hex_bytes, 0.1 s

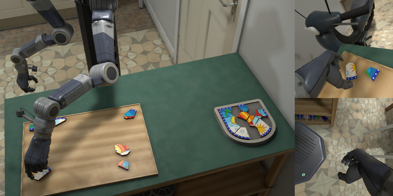R -677 1440 1432, 27 83 49, -40 56 -72, 32, tips 15 23 124, 21 70 125, 4 70 125, -12 70 122, -28 73 109. L -411 1106 684, -1 100 0, 35 0 93, 53, tips 15 -1 124, 15 -93 125, 6 -44 74, -10 -40 66, -21 -39 59. Base. Camera 1984, -1 74 68, 100 2 0

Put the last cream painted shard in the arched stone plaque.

800800800800800800AC08008008008008008008008008008008008008008008008077FD81A80080080073F800800800800800800800800800800800800800800800800800800
